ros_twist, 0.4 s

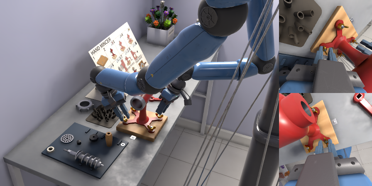R 327 -103 75, 37 10 -93, -21 -96 -18, 20. L 463 -10 59, -45 -12 -89, -79 -42 45, 20. Base. Camera -40 945 901, 34 -76 -55, -91 -42 1

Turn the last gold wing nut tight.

right_twist: {linear: {x: 0.001, y: -0.001, z: 0.004}, angular: {x: -0.69, y: -0.19, z: 1.74}}
right_gripper: {position: 0.020}
left_twist: {linear: {x: 0.000, y: 0.001, z: 0.039}, angular: {x: 0.67, y: 0.17, z: 1.34}}
left_gripper: {position: 0.020}
cmd_vel: {linear: {x: 0.000, y: 0.000}, angular: {z: 0.000}}
